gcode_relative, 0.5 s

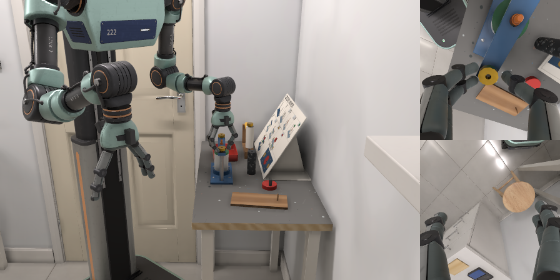R 492 -347 293, 0 0 -100, 0 100 0, 126, tips 0 -75 146, 12 74 147, -12 74 147. L 308 262 153, 0 0 -100, 49 87 0, 34, tips 0 26 146, 12 -25 147, -12 -26 147. Base. Camera 1135 -818 672, -60 73 -34, 77 64 0

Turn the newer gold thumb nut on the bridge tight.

T2 G91 G1 X-2.2 Y-0.5 Z0.0 A0.1 B0.0 C59.6 S34.8
